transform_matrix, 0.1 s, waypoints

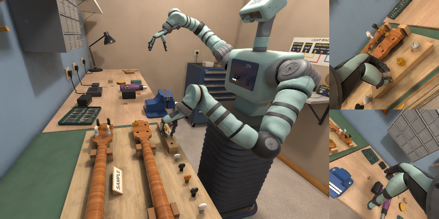R 465 -314 358, 0 0 -100, 100 0 0, 81, tips 13 -10 103, 18 89 104, 3 90 105. L 515 139 55, 0 0 -100, -100 -1 0, 14, tips 13 -25 105, 20 -51 106, 5 -52 106. Base. Camera 697 663 423, -26 -87 -42, -96 27 6
right matrix: -0.001 1.000 -0.002 0.465 1.000 0.001 0.002 -0.314 0.002 -0.002 -1.000 0.358; gripper: 0.081; thumb: 0.013 -0.010 0.103; index: 0.018 0.089 0.104; middle: 0.003 0.090 0.105
left matrix: 0.008 -1.000 0.000 0.515 -1.000 -0.008 0.002 0.139 -0.002 0.000 -1.000 0.055; gripper: 0.014; thumb: 0.013 -0.025 0.105; index: 0.020 -0.051 0.106; middle: 0.005 -0.052 0.106
base: 0.000 0.000 0.000

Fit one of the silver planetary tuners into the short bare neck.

right matrix: -0.001 1.000 -0.001 0.465 1.000 0.001 0.001 -0.314 0.001 -0.001 -1.000 0.358
left matrix: 0.000 -1.000 -0.001 0.516 -1.000 0.000 0.001 0.139 -0.001 0.001 -1.000 0.087; gripper: 0.000; thumb: 0.013 -0.032 0.103; index: 0.019 -0.049 0.104; middle: 0.005 -0.049 0.105
base: 0.000 -0.001 -0.001
